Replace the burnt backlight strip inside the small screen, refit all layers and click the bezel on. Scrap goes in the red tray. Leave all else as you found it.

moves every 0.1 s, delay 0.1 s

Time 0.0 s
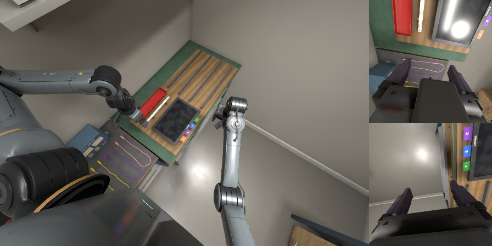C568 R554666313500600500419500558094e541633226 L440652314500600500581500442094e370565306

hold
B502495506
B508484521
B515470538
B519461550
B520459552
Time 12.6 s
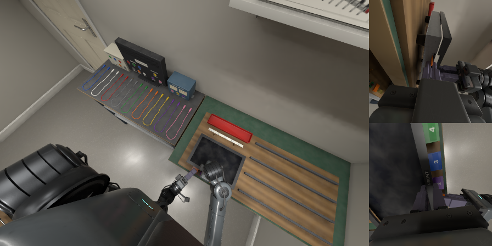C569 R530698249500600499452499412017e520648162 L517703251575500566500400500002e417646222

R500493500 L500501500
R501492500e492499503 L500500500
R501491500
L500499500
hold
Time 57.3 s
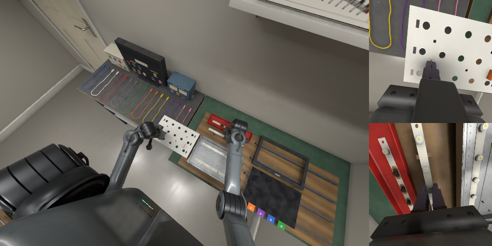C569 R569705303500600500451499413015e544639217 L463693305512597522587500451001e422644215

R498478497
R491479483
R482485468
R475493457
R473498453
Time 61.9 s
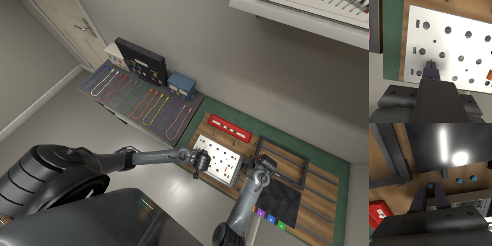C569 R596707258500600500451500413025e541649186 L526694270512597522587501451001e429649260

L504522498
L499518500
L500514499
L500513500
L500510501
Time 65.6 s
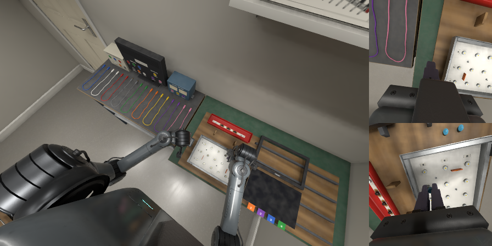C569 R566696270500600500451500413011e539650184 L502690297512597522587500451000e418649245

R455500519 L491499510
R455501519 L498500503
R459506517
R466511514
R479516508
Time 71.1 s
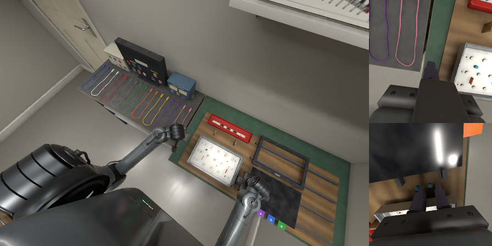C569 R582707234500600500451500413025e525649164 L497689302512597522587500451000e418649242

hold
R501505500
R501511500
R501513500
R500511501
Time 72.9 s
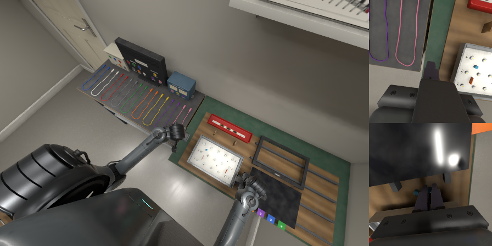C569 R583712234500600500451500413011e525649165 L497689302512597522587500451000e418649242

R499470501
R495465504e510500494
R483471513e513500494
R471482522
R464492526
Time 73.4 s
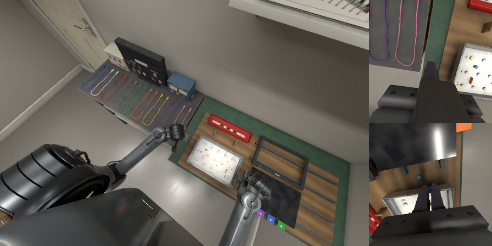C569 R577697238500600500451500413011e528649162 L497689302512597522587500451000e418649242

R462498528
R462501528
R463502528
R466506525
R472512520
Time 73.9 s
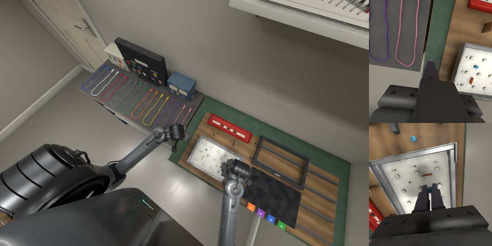C569 R557696253500600500451500413011e535650165 L497689302512597522587500451000e418649242

R484516512
R494517505
R499511501
hold
hold
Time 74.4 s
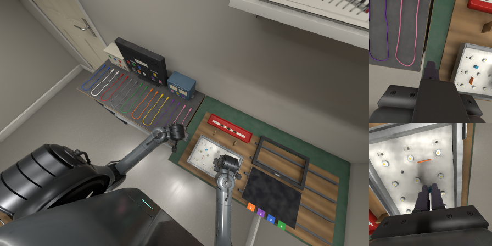C569 R551703257500600500451500413011e534650168 L497689302512597522587500451000e418649242

hold
R500502499
R500505499
R500507500
R500507500
R500506500
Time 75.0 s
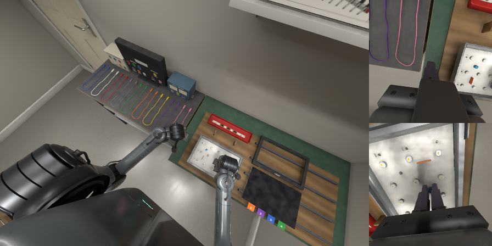C569 R551706257500600500451500413011e534650168 L497689302512597522587500451000e418649242

R500506500
R500507500
R500508500
R501505500
R501503500
R501501500
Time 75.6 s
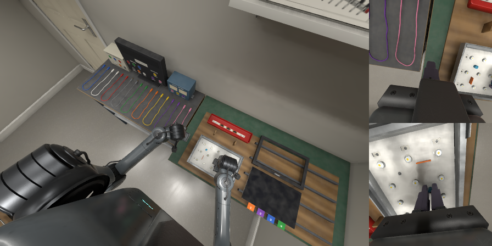C569 R550707257500600500451500413011e533650168 L497689302512597522587500451000e418649242

R501499500
R501498500
hold
hold
R501498500500500500514
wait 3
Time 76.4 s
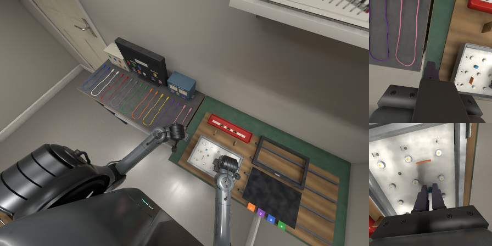C569 R551706257500600500451500413021e533650168 L497689302512597522587500451000e418649242

hold
hold
R500495500
R500484500
R508477497
R523478491
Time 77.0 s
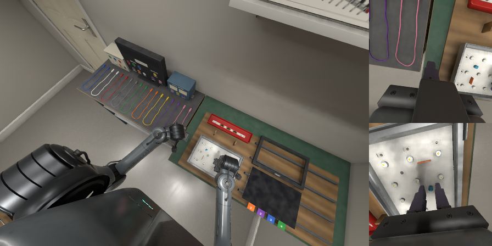C569 R551703257500600500451500413025e534650168 L497689302512597522587500451000e418649242

R536485484 L500500500
R544493480e499500497
R547499479e499500501
R549500480
R544507482
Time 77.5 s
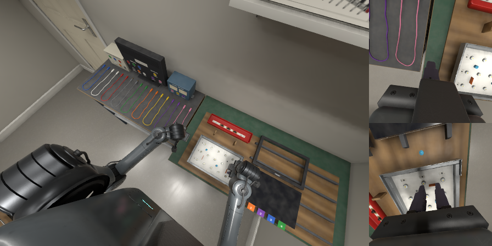C569 R568696250499600500451500413025e533650167 L497689302512597522587500451000e418649241

R536518485
R524524490
R511525496
R503519499
hold
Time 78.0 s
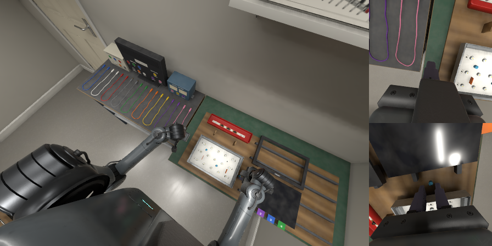C569 R587704242499600500451500413025e531650171 L497689302512597522587500451000e418649241

hold
R500500500
hold
R499504500
R499509500
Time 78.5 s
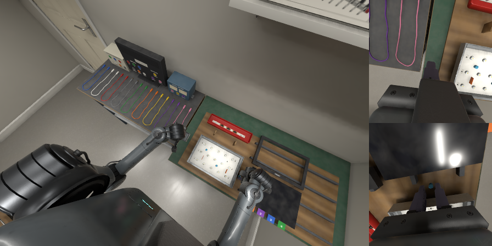C569 R587707242500600500451500413025e531650171 L497689302512597522587500451000e418649241

R499512499
R500512499500499500500
R500509500
hold
hold
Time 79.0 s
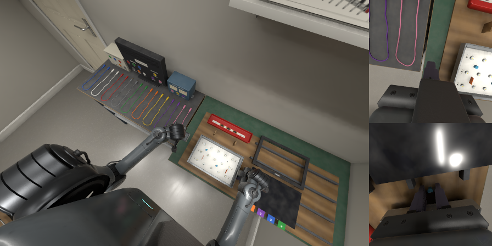C569 R587713242500600500452500412025e530650172 L497689302512597522587500451000e418649241

R500500500500500500475
hold
hold
hold
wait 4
R501491500
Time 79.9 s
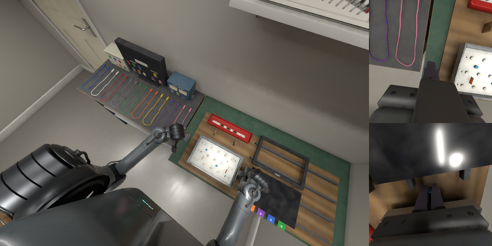C569 R587713242500600500452500412011e530650172 L497689302512597522587500451000e418649241

R500480500
R499470501
R496465505
R487471516
R477482528
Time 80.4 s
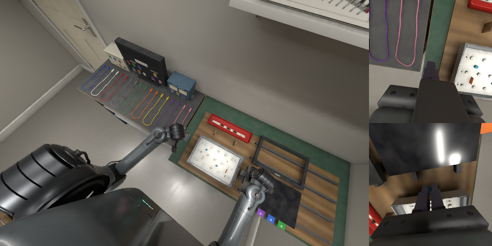C569 R586701243500600500452500412011e532650170 L497689302512597522587500451000e418649241

R471492535
R471499535500501500500
R474506532
R479513526
R487517515
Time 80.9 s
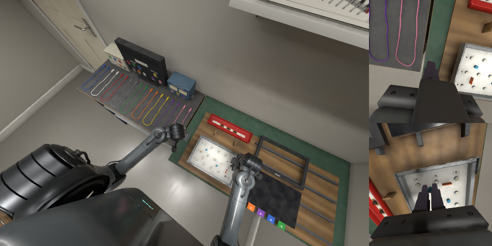C569 R572697259500600500451500413011e537650176 L497689302512597522587500451000e418649242

R495517506
R499511501
hold
hold
hold
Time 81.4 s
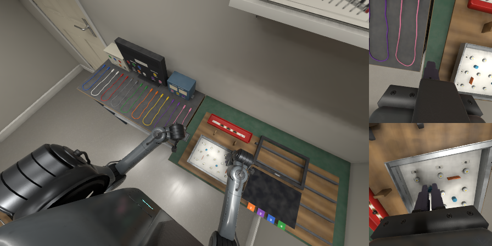C569 R568704264500600500451500413011e536650179 L497689302512597522587500451000e418649242

R500502499
R500504499
R500506500
R500507501
R500506500
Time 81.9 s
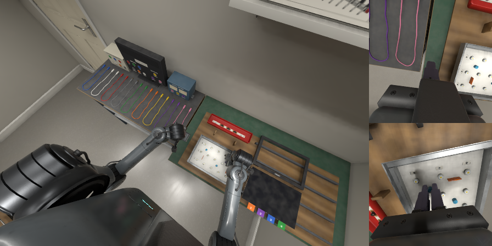C569 R568705263500600500451500413011e536650179 L497689302512597522587500451000e418649241

R500506500
R500506500
R500507500
R500505500
R500502500
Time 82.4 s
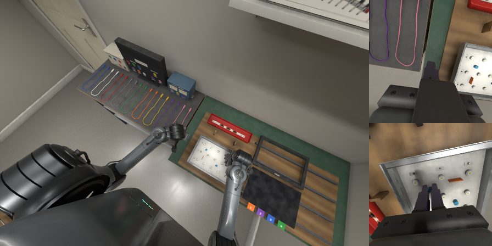C569 R568707264500600500451500413011e535650179 L497689302512597522587500451000e418649242

R500500500
R500498500
hold
hold
R500498500500500500514
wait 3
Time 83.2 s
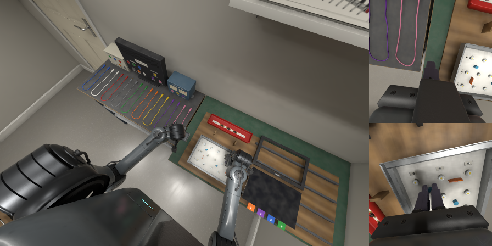C569 R568707263500600500451500413015e536650179 L497689302512597522587500451000e418649241

R500499500 L500500500
hold
R500494500
R500484499
R503478497503500498491
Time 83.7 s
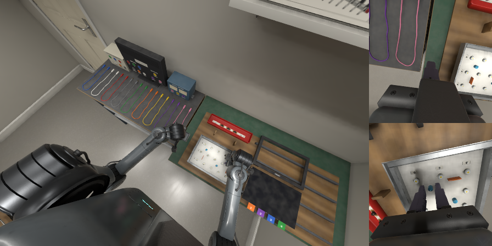C569 R568704263500600500451500413025e536650179 L497689302512597522587500451000e418649241

R507478492508501494500
R509482487511501490500
R510486485513501489500
R510488486514501489500
R510489486514501489500
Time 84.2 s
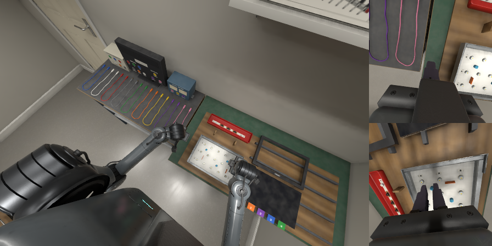C569 R573694258515597518452523416016e537650165 L497689302512597522587500451000e418649241

R510491483515501489500e504487454
R508492480515501489500e499484452
R506495475515501489500e493480450
R506497471515501489500
R506499467516501490500
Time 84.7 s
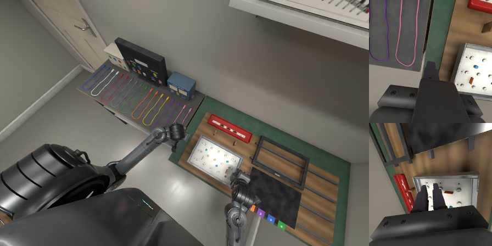C569 R577689247534583544458555428016e537642138 L497689302512597522587500451000e418649241

R505501465516500490500
R504503463516499490500
R504504462516499491500
R504507462516499491500
R504510462516498490500
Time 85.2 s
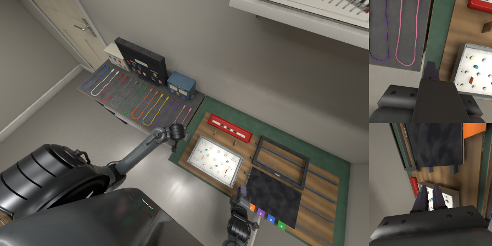C569 R580691226547559566470580448016e534623113 L497689302512597522587500451000e418649241

R504514462517498490500
R504517462517497491500
R506518463516497491500
R509518466516497491500
R513517471516497492500
